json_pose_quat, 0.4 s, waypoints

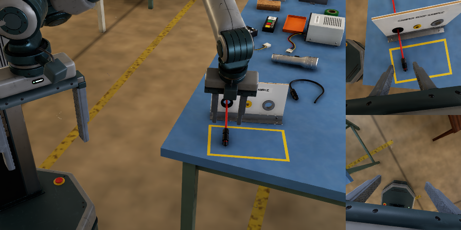R 662 4 274, 0 0 -100, 0 -100 0, 128. L 583 514 84, -18 16 -97, 67 74 0, 56. Camera 1267 -143 770, -66 46 -59, 56 83 1
{"right": {"position": [0.662, 0.004, 0.274], "rotation": [0.001, 1.000, 0.000, -0.001], "gripper": 0.128}, "left": {"position": [0.583, 0.514, 0.084], "rotation": [0.114, -0.357, -0.926, -0.045], "gripper": 0.056}}

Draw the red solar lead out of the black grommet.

{"right": {"rotation": [0.000, 1.000, 0.000, 0.000]}, "left": {"position": [0.575, 0.523, 0.023], "rotation": [0.112, -0.344, -0.931, -0.040]}}
